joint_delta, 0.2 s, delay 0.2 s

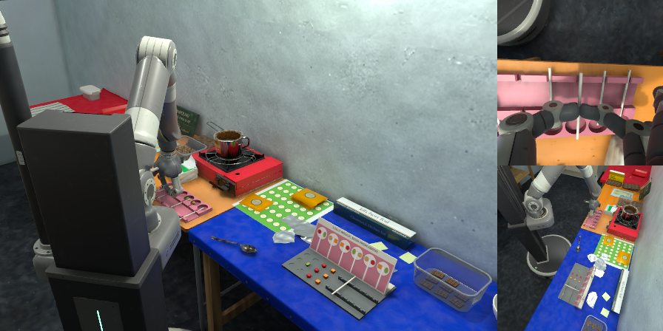R joints 2 39 13 113 -16 28 -44, 569 105 44, 7 10 -99, 60 79 12, 0, tips 0 -12 158, 30 113 166, 0 8 160, -30 113 166. Torso joints 631. Base. Camera -798 -481 917, 87 17 -46, 19 -98 -1

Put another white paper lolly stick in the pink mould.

R502501501505504487503500t500501499i500501499m500497498r500500500 B500500500
